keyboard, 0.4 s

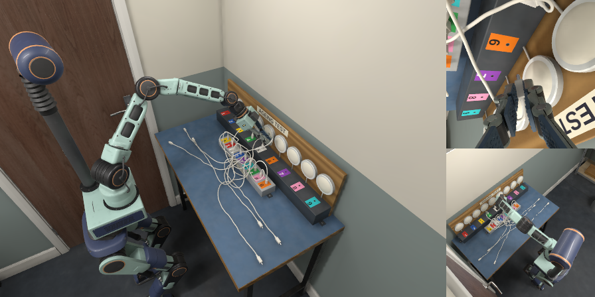R 185 823 980, 66 74 -16, 39 -15 91, 11. Base. Camera 1024, -3 66 75, 100 4 0

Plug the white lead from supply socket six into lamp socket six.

> d16 f61 s2 k9 q4 l5 x5
